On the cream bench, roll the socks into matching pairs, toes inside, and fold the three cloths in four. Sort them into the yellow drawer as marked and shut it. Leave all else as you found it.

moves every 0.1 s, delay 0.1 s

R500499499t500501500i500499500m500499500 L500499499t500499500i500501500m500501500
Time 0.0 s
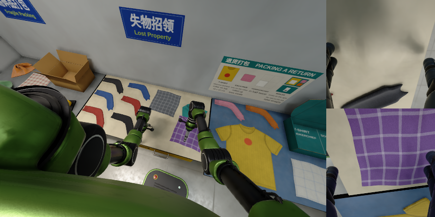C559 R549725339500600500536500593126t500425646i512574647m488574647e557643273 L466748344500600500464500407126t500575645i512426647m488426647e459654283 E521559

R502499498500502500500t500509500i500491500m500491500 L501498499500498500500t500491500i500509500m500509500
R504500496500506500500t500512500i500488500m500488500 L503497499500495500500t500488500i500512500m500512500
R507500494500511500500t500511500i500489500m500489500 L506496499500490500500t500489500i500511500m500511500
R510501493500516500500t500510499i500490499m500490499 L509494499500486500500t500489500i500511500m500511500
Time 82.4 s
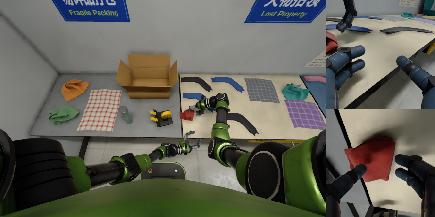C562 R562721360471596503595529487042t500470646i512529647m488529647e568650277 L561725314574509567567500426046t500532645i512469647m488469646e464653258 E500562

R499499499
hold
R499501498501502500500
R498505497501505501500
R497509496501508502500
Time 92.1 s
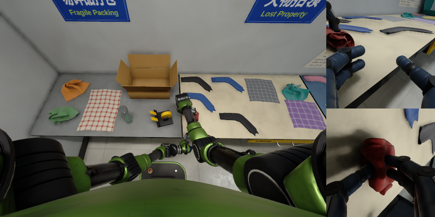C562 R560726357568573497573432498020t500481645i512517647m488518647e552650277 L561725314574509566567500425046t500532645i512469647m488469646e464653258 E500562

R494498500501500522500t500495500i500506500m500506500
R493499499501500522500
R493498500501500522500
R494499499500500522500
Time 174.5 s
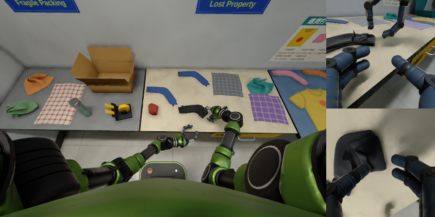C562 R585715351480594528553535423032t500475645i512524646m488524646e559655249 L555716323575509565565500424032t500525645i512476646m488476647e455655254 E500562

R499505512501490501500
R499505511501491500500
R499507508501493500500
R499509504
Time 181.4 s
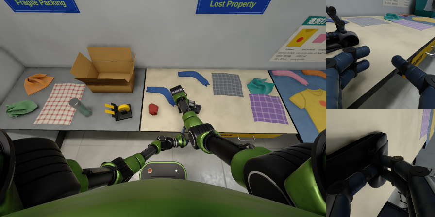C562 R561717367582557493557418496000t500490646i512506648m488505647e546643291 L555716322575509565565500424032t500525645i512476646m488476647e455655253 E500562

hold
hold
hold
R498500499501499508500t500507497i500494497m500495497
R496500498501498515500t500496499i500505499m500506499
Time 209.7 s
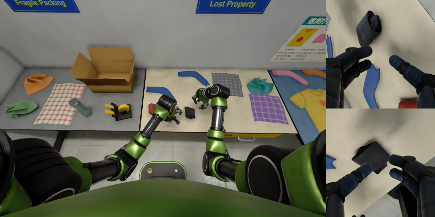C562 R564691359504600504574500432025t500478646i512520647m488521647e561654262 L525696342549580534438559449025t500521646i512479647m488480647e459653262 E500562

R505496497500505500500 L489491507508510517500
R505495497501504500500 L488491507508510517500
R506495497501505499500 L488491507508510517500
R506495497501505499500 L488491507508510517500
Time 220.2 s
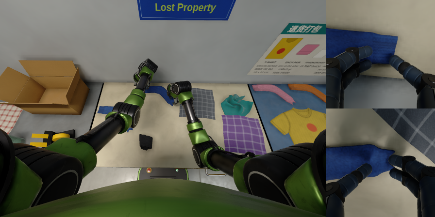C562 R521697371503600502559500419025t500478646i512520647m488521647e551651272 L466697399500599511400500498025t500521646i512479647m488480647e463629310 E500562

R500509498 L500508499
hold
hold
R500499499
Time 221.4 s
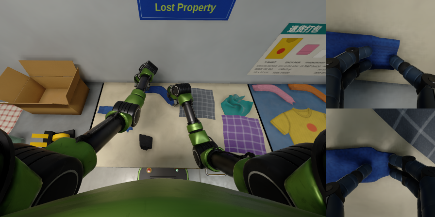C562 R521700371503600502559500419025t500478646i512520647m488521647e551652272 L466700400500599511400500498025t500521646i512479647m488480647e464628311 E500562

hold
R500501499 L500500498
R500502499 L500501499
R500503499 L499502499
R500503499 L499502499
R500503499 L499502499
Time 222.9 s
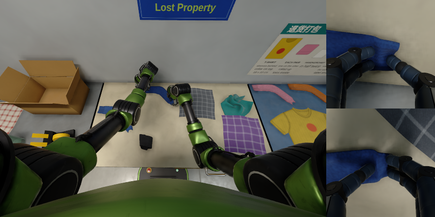C562 R520701372503600503559501419015t500484645i512516647m488517646e551651272 L467701400500599511400500498015t500517645i512484646m488484647e464627312 E500562

R498502502i500495500m500496500 L504502499t500495500i500503501m500505500
R498503501t500504501i500495500m500496501 L504502499t500495500i500504500m500506500
R498502501t500504501i500495500m500496501 L504502499t500495500i500504501m500506500
R498502501t500504500i500495500m500496500 Lt500495500i500504501m500506500
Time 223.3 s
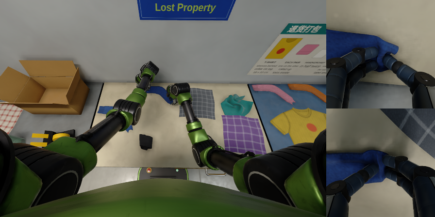C562 R520701373503600503559501419005t500489645i512510647m488512646e551651274 L468701400500599511400500498004t500511645i512489646m488490647e465626313 E500562

Rt500505500i500494500m500495500 Lt500495500i500504501m500506500
Rt500505500i500494500m500495500 L501502498t500495500i500504500m500506499
Rt500505500i500494500m500495500 Lt500495500i500504500m500507499
Rt500503500i500494499m500495500 L500502498t500499499i500505500
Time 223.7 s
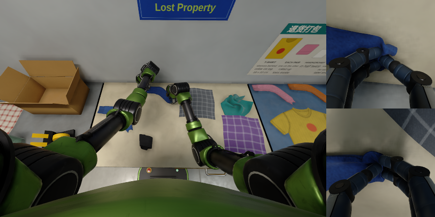C562 R519701374503600503559501419000t500493646i512506648m488507647e551651274 L469701400500599511400500498000t500507646i512493646m488494648e465626313 E500562

Rt500500499m500494500 Lt500499499i500505500
Rt500500499m500494499 Li500506500m500503498
Rt500506497i500493497m500496498 Lt500495498i500502499m500505498
R500503499t500511496i500491496m500495497 Lt500490496i500504497m500508496
Rt500515494i500489495m500492496 Lt500487494i500507496m500511495
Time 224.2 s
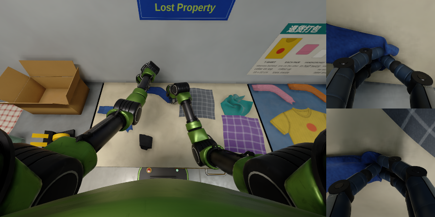C562 R519701374503600503559501419000t500492646i512503648m488504647e550651275 L469701400500599511400500498000t500509646i512496647m488496648e465626313 E500562

Rt500514494m500492496 Lt500486494i500508496
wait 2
R500501498 L500500498
R500499498 L501498498
R499495498 L501495497
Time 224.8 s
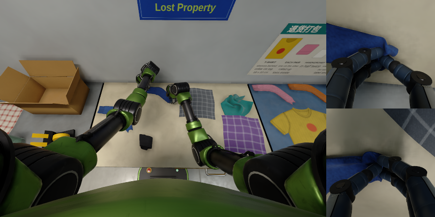C562 R519701373503600503559501419000t500494646i512504648m488505647e551651274 L469701400500599511400500498000t500507646i512495646m488496648e465626313 E500562

R498492498 L502491497
R498489498 L502489496
R498488498 L502488496
R498488498 L501488496
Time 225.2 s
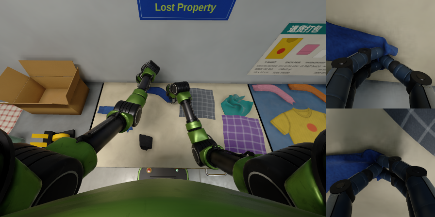C562 R519699373503600502559500419000t500494646i512504648m488505647e550651274 L469699399500599511400500498000t500507646i512496646m488496648e465628311 E500562

R498489498 L501489497
R498491498 L501491498
R498493499 L501493498
hold
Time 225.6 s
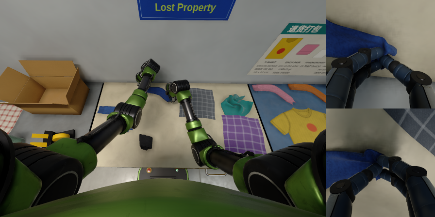C562 R518695372503600502559500419000t500494646i512504648m488505647e550651274 L470695398500599511400500498000t500507646i512496646m488496648e465629310 E500562

hold
hold
R500499499 L500498499
R500495499e500495502 L500494499e500493503
R500487499e500487502 L500487499e500485503
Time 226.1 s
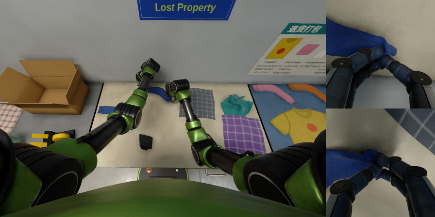C562 R518694372503600502559500419000t500494646i512504648m488505647e550651274 L470694398500599511400500498000t500507646i512496646m488496648e465629309 E500562

R500478499e500479502 L500478499e500477503
R500471499e500474502 L500471498e500473502
R500467498e500473503 L500467498e500472502
R500469499e500473503 L500468498e500472502
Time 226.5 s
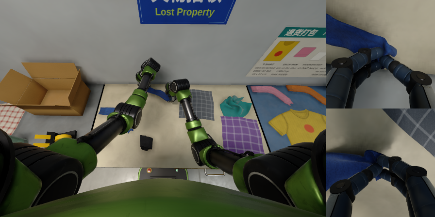C562 R518694372503600502559500419000t500494646i512504648m488505647e550651274 L470693398500599511400500498000t500507646i512496646m488496648e465629309 E500562

R500472499e500473502 L500472499e500472503
R500474499e500474502 L500474499e500471503
R500475499e500474502 L500475499e500471503
R500478499e500474501 L500478499e500471503
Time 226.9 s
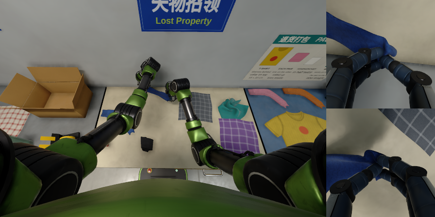C562 R518693372503600502559500419000t500494646i512504648m488505647e550651274 L470692398500599511400500498000t500507646i512496646m488496648e465629309 E500562

R500486499e500479501 L500485498e500476503
Re500488501 Le500486503
hold
hold
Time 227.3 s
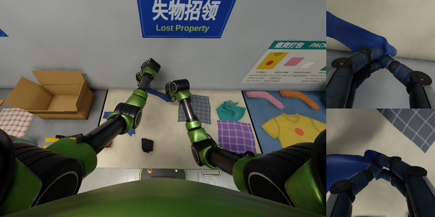C562 R518695372503600502559500419000t500494646i512504648m488505647e550651274 L470694398500599511400500498000t500507646i512496646m488496648e465629309 E500562

hold
R500498499
hold
hold
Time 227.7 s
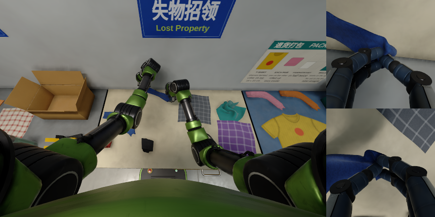C562 R518695372503600502559500419000t500494646i512504648m488505647e550651274 L470694398500599511400500498000t500507646i512496646m488496648e465629309 E500562

R504499497 L503499498
R509500496 L509500497
R518501494499501501500 L518500495
R526502491499502501500 L527501493501501500500
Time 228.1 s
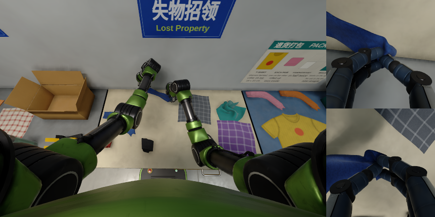C562 R519695372503600502559500419000t500494646i512504648m488505647e551651273 L471694398500599511400500498000t500507646i512496646m488496648e466629309 E500562

R532502490 L532501492501502500500
R533502488500502501500 L534502491501502500500
R533501489 L535502491501502500500
R533502489499502501500 L535502491
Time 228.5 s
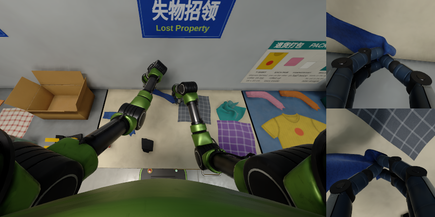C562 R529696369502600501557500418000t500494646i512504648m488505647e554652269 L481695396500599512400500500000t500507646i512496646m488496648e470629308 E500562

R534502489 L534501491501502499500
R534502489499502500500 L534501491501502499500
R530502490499502500500 L530501492
R524501491 L525501493501501500500
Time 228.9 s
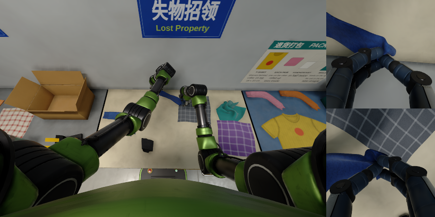C562 R541697365501600501556500417000t500494646i512504648m488505647e557653265 L494696393500599513400500502000t500507646i512496646m488496648e476627307 E500562

R515501494 L516501495
hold
hold
R499499499
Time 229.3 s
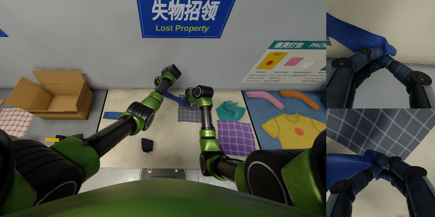C562 R547697363500600500555500416000t500494646i512504648m488505647e557654263 L500697392500599514400500503000t500507646i512496646m488496648e479626307 E500562

hold
hold
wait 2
B500501500
B499506500
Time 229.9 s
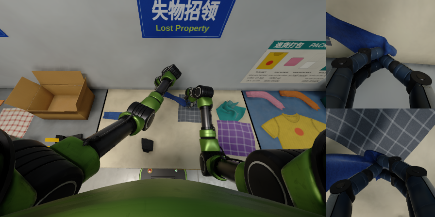C562 R547697363500600500555500416000t500494646i512504648m488505647e558654263 L501697391500599514400500503000t500507646i512496646m488496648e479626307 E500562

B497515500
R498499499500500500500 B494526500
R496498498 B492536500
B491545500
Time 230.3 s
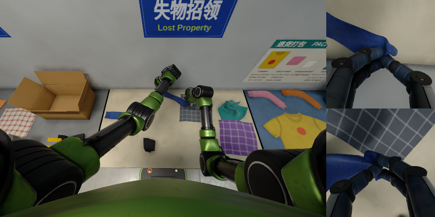C562 R546697363500600500555500416000t500494646i512504648m488505647e555654262 L499697391500599513400500503000t500507646i512496646m488496648e476626307 E500562

L497498498 B489552501
B488558501
B487562500
R500499499 B486565500
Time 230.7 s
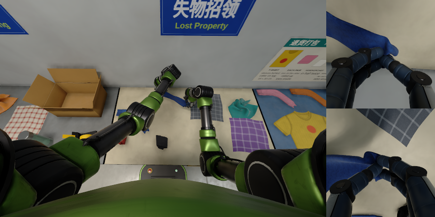C562 R547697363500600500555500416000t500494646i512504648m488505647e557654262 L500697391500599513400500503000t500507646i512496646m488496648e479626307 E500562

B486566500
B486566500
B487564500
B488559501
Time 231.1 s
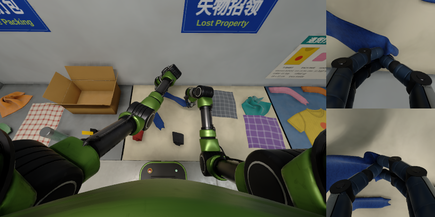C562 R548697363500600500555500416000t500494646i512504648m488505647e558654263 L501697392500599514400500503000t500507646i512496646m488496648e479626307 E500562

B489553501
B490547500
B492539500
B494529500
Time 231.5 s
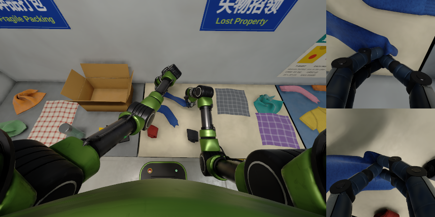C562 R548697363501600500555499416000t500494646i512504648m488505647e559654263 L501697392501599514400500503000t500507646i512496646m488496648e480626308 E500562

B496519500
B498509500
hold
hold
